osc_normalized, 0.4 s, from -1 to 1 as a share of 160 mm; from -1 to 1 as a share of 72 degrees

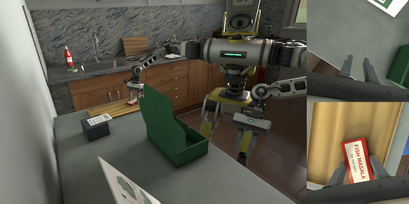R 163 -601 23, 24 -1 -97, -3 -100 0, 59. L 475 142 111, 54 -6 -84, -12 -99 0, 27. Base. Camera 1051 189 549, -74 -52 -42, -55 83 -6

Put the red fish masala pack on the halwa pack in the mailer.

[0.000, 0.000, 0.000, 0.000, 0.000, 0.000, 0.03, 0.000, 0.000, 0.000, 0.000, 0.000, 0.000, 0.50, 0.000, 0.000, 0.000]
